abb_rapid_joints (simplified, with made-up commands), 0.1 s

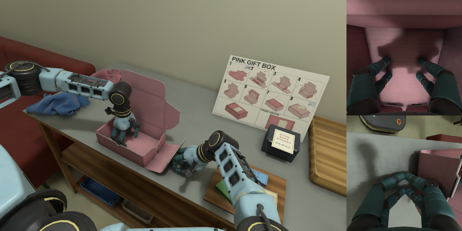R joints 88 66 -103 97 122 -61 -72, 474 -225 24, 1 57 -82, 1 82 57, 0, tips 19 -5 131, 19 7 131, -19 7 131, -19 -4 131. L joints 89 18 -99 84 91 -81 -114, 485 29 17, 0 0 -100, 100 -1 0, 54, tips 18 35 131, 19 -35 131, -19 -35 131, -19 34 131. Torso joints 603. Base. Camera 63 -389 614, 70 34 -63, 48 -88 5
T_ROB_R: MoveAbsJ [88.2,66.3,-102.8,96.6,121.8,-60.6,-71.8], v10, fine, tool0;
T_ROB_R: g_MoveTo 0.0;
T_ROB_R: Set_thumb [18.8,-5.4,130.9];
T_ROB_R: Set_index [18.6,6.7,131.2];
T_ROB_R: Set_middle [-18.6,7.5,131.2];
T_ROB_R: Set_ring [-18.6,-4.5,131.2];
T_ROB_L: MoveAbsJ [89.5,18.0,-98.8,84.3,90.7,-81.0,-114.4], v10, fine, tool0;
T_ROB_L: g_MoveTo 54.3;
T_ROB_L: Set_thumb [18.3,35.5,130.9];
T_ROB_L: Set_index [18.6,-35.0,131.3];
T_ROB_L: Set_middle [-18.6,-34.6,131.4];
T_ROB_L: Set_ring [-18.6,34.4,130.9];
Set_torso [603.4];
Set_base [0.0,0.0,0.0];

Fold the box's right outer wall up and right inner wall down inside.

T_ROB_R: MoveAbsJ [90.8,63.1,-105.7,98.7,121.2,-57.3,-67.5], v150, fine, tool0;
T_ROB_R: Set_thumb [18.8,-2.5,129.7];
T_ROB_R: Set_index [18.6,2.5,129.0];
T_ROB_R: Set_middle [-18.6,1.8,128.9];
T_ROB_R: Set_ring [-18.6,0.5,129.0];
T_ROB_L: MoveAbsJ [89.0,18.0,-99.2,84.3,90.0,-80.2,-114.3], v40, fine, tool0;
T_ROB_L: g_MoveTo 51.5;
T_ROB_L: Set_thumb [19.0,36.0,131.5];
T_ROB_L: Set_index [18.6,-32.3,131.6];
T_ROB_L: Set_middle [-18.6,-35.0,131.2];
T_ROB_L: Set_ring [-18.6,37.0,131.0];
Set_torso [600.7];
Set_base [0.0,0.1,0.0];
